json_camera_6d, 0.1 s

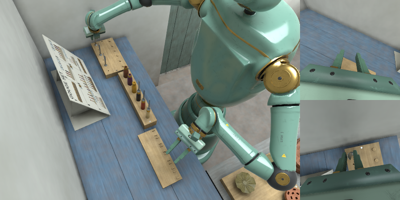R -329 -373 1326, -24 14 96, 90 -35 28, 20. L 90 218 872, -64 74 20, -65 -67 36, 36. Base. Camera 1814, 6 -52 -85
{"right": {"position": [-0.329, -0.373, 1.326], "rotation": [-0.373, -0.927, 0.041, 0.896, -0.349, 0.275], "gripper": 0.020}, "left": {"position": [0.090, 0.218, 0.872], "rotation": [-0.398, -0.096, -0.912, -0.652, -0.669, 0.356], "gripper": 0.036}, "base": [0.000, 0.000, 0.000]}

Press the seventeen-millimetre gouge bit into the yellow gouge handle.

{"right": {"position": [-0.331, -0.373, 1.329], "rotation": [-0.372, -0.927, 0.039, 0.895, -0.348, 0.278], "gripper": 0.020}, "left": {"position": [0.090, 0.218, 0.872], "rotation": [-0.398, -0.096, -0.912, -0.653, -0.669, 0.356], "gripper": 0.036}, "base": [0.000, 0.000, 0.000]}
